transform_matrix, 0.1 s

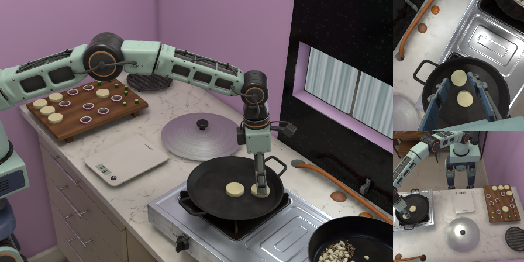R 596 -442 158, 11 -8 -99, -62 -78 -1, 55. Base. Camera -231 -1235 1101, 50 65 -57, 80 -60 2
matrix: 0.776 -0.621 0.110 0.596 -0.616 -0.784 -0.080 -0.442 0.136 -0.006 -0.991 0.158; gripper: 0.055
base: 0.000 0.000 0.000

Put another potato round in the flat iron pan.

matrix: 0.781 -0.614 0.111 0.589 -0.609 -0.789 -0.079 -0.421 0.136 -0.006 -0.991 0.189; gripper: 0.061
